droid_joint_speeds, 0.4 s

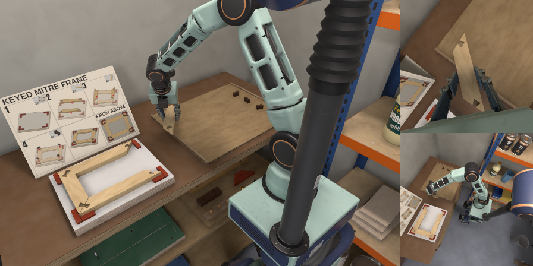R joints -4 28 15 106 -45 41 -91, 576 53 106, 33 -27 -91, -63 -77 0, 44. Torso joints 357. Base. Camera -281 518 732, 65 -46 -60, -60 -80 -4

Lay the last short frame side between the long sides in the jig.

[-0.18, -0.19, 0.19, 0.34, -0.15, -0.22, -0.12, 0.75, 0.000, 0.000, 0.000, 0.000]
